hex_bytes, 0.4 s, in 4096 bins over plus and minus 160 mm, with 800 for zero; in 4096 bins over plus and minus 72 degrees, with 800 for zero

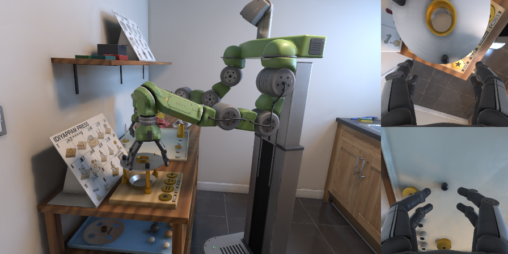R -326 472 1499, 0 100 0, 100 0 6, 52, tips 18 -34 147, 18 34 146, -18 34 147, -18 -34 146. L -145 363 814, 0 100 0, 95 0 32, 124, tips 18 70 148, 18 -70 148, -18 -65 150, -18 66 150. Base. Camera 1378, 1 26 97, 100 -4 0

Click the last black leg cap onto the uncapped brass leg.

80580B7FA80080080096580080080080080080080080080080080080061E9E87A38048037150068007E380A80084581B800800800800800800800800800
